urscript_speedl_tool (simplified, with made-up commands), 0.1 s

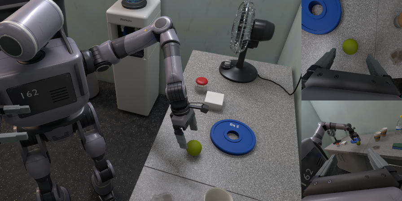R -398 608 558, 96 15 24, 22 12 -97, 94. L 145 793 653, 28 94 -17, -48 -2 -88, 94. Camera 888, 0 68 73, 100 0 0

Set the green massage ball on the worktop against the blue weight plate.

right: speedl(in_tool([0.000, 0.000, 0.000, 0.00, 0.00, 0.00]), a=5)
right: rq_move(0)
left: speedl(in_tool([0.017, -0.011, 0.088, 0.00, 0.00, 0.00]), a=5)
left: rq_move(0)
